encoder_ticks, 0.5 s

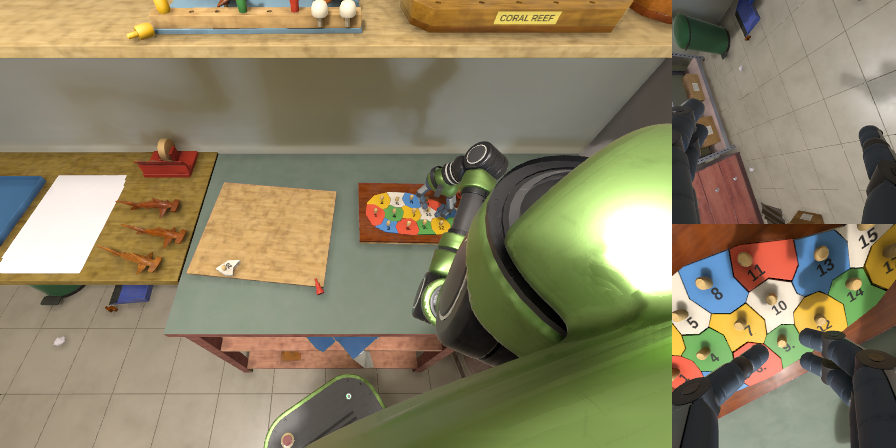R joints 56 16 97 41 -104 109, 405 -576 90, 0 -1 -100, -88 -48 1, 26, tips 0 -22 146, 12 21 147, -12 21 147. L joints 85 -12 113 0 -108 -64, 189 526 2, 59 14 -80, -72 -36 -60, 126, tips 0 75 145, 12 -74 147, -12 -74 147. Torso joints 625. Base. Head -32 56. Camera 92 -38 819, 47 -30 -83, -53 -85 0
2683,2226,3155,2511,868,3288,26,0,-22,146,12,21,147,-12,21,147,3014,1910,3338,2049,815,1325,126,0,75,145,12,-74,147,-12,-74,147,625,0,0,2048,1685,2685

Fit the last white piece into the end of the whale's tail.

2460,2124,3292,2528,826,3305,26,0,-22,146,12,21,147,-12,21,147,3014,1910,3338,2049,815,1325,126,0,75,145,12,-74,147,-12,-74,147,625,0,0,2048,1685,2685
